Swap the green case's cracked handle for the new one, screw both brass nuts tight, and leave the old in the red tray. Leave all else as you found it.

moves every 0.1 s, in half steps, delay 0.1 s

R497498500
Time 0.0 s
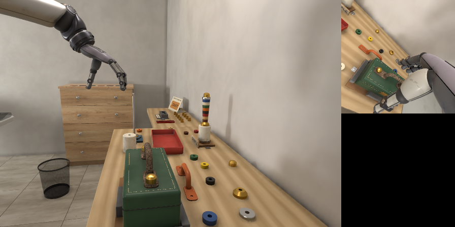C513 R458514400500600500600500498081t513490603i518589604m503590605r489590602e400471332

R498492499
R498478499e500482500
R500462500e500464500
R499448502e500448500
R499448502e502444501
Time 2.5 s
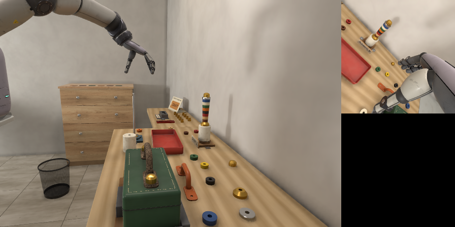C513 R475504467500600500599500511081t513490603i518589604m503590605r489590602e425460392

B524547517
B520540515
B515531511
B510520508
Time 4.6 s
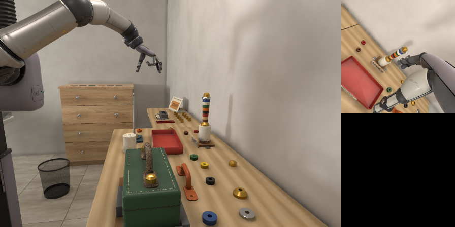C513 R479504494500600500599500516081t513489603i520589604m505590605r492534558e433460417

R501504481500536500500t500501501i500497501m500498500
R502510460500570500500t500510501i500487501m500490500r500500499
R502518431500598500500t500512501i500486501m500488500
R504524407500608500500t500512501i500489500m500488500
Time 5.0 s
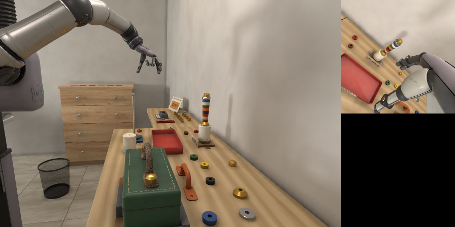C513 R479506489500600500599500487070t513496604i520577606m505581605r492534556e432460419

R508530388498612499500i500490500m500488500
R509532376498614499500t500504499i500489500m500488500
R508532374498614499500t500503498i500491500m500489500
R508532374499614502500t500507499m500495500
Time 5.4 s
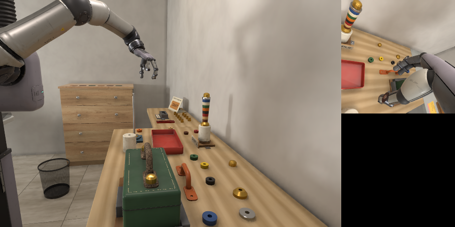C513 R481511470500600501572500431048t513505605i520565606m505567605r492534556e433460417

R508534374499614502500t500510500m500497500e522510469
R508534374499614502500t500506500i500496499m500496499e516504470
R508534374497614500500t501522496i499488497m500487496r500500498e517504465
R508532374497614500500t500501500i500500499m500499500r499500500e524508456
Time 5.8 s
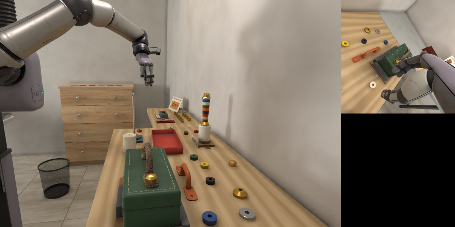C513 R482516450500600501517501402029t513517604i520558605m505559604r492534555e436461411

R508532374499612502500t500498500i500505501m500504501
R508534374499612502500r500500501
R508534374499612502500
R507534375499614502500
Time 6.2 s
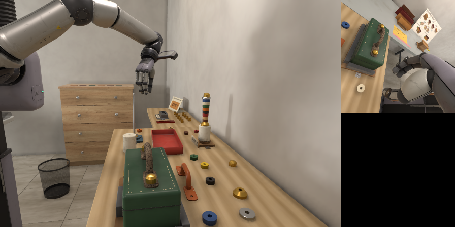C513 R484522429500600501456501410035t513516604i520563605m505563605r492534556e441463401

R507532375499614502500
R506532377499612502500
R505532381500612500500
R505528389500612500500
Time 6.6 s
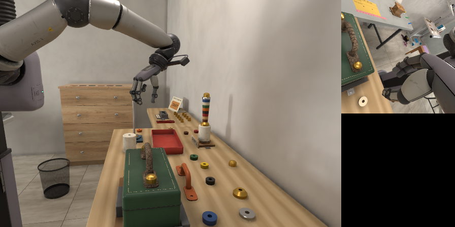C513 R485527409500600501411500454035t513515604i520563606m505563605r492534556e444466385

R503524405500612500500
R502520423499606502500
R502512452499578502500e493518437
R500506476
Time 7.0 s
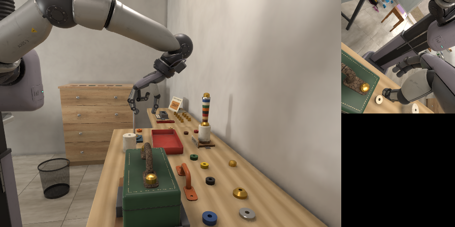C513 R486531395500600500401500511035t513515604i520563606m505563605r492534556e443469372

hold
hold
hold
hold
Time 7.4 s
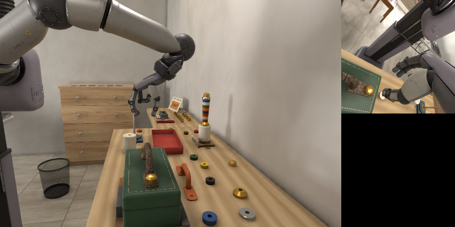C513 R486532394500600500402500518035t513515604i520563606m505563605r492534556e443470369

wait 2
R496496502
hold
R496496502
hold
R498498503
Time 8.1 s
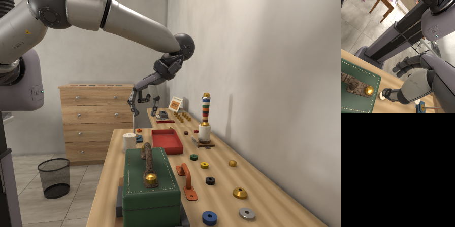C513 R486531394500600500402500518035t513515604i520563606m505563605r492534556e442470369

hold
hold
R498514506500542500500e496522461
R499530509500582500500e488546420
R499544509500614500500e475564390
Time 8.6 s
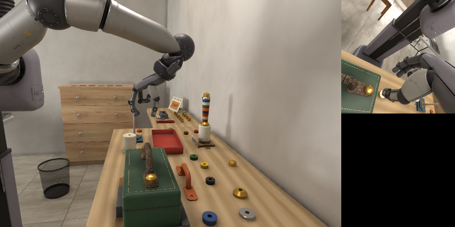C513 R486534395500600500406500535035t513515604i520563606m505563605r492534556e442473365

R498546506500626500500e460568379
R499546509500630500500e447554387
R498546510500632500500
R498548510501632498500
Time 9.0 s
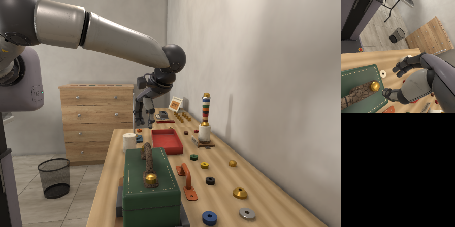C513 R486542396500600499451501587035t513515604i520563606m505563605r492534556e435482347

R497550508503632500500
R498552506503632500500
R498552506503628500500
R498550506504614498500e465456490
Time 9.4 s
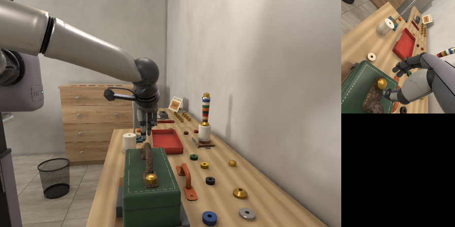C513 R486551396499600498523502597035t513515604i520563606m505563605r492534556e425482337

R498546506504594498500e487436518
R498534503504562498500e500444527
R497524500e503468520
Re503488510
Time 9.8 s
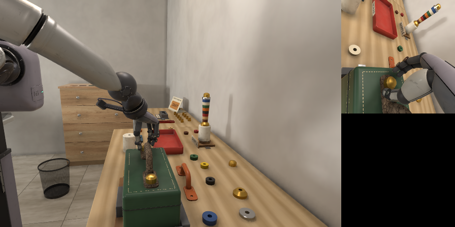C513 R486557397500600500560500580035t513515604i520563606m505563605r492534556e423473340

hold
hold
hold
hold
hold
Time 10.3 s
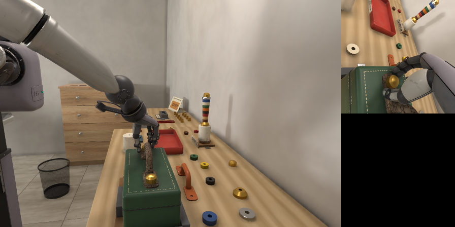C513 R486558397500600501562500579035t513515604i520563606m505563605r492534556e424473340

R502498501
R506498499
hold
hold
hold
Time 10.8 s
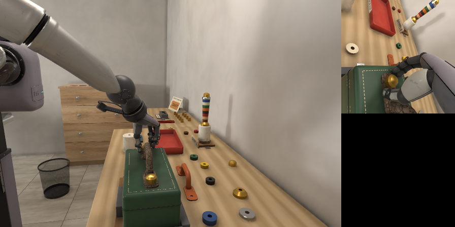C513 R486558396500600501561500579035t513515604i520563606m505563605r492534556e424473340

hold
Rt500504500i500495500m500496500
Rt500505500
Rt500505500i500494500m500496500
Rt500504500i500494500m500496500
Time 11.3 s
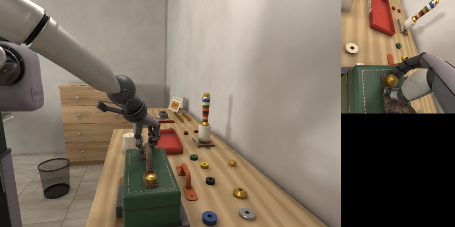C513 R486558396500600500561500579026t513520604i520558606m505559605r492534556e424473340

Rt500503500i500494500m500496500
Rt500503500i500494499m500496500
Rt500499500i500499499m500496500
Rm500496500
R499500502m500496500
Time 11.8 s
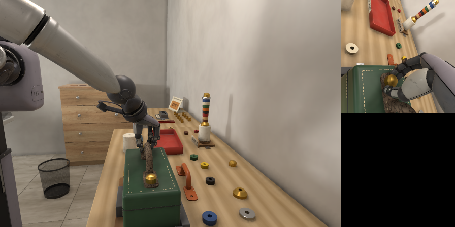C513 R487558396500600501561500579021t513520604i520555605m505552605r492534556e424473340

Ri500501500
Rt500508499i500497500m500497499r500500499
Rt501515496i499494498m500495497r500500497
R498498503500494500500t500510498i499496499m500497498
R499500504497458500500t500510498i499495499m500496498
R500498503497418500500t501513496i499494498m500494497r500500498
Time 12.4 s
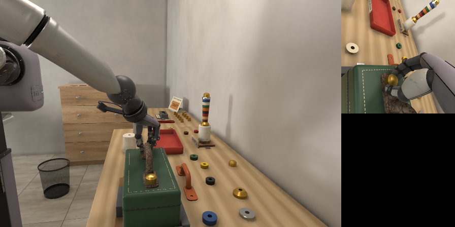C513 R486558396500600500557500582018t513522604i519553605m505552605r492534553e424476339

R500498500500384500500t501515495r500500498
R498498499503364500500t502517495i499494498m500493497r500500498
R500498500503356500500t501518494i499491497m499491496r500500498
R499498502503352500500i499490497m499490496r500500498
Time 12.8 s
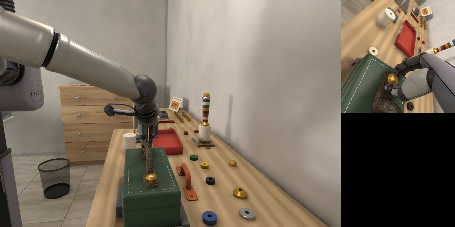C513 R487558396500600498492502600017t514524604i520555605m505553605r492534550e431488341

R499498502503350500500r500500498
R499498502502350501500t499516495i498489497r500501498
R499498502502350501500
R499498502499350502500
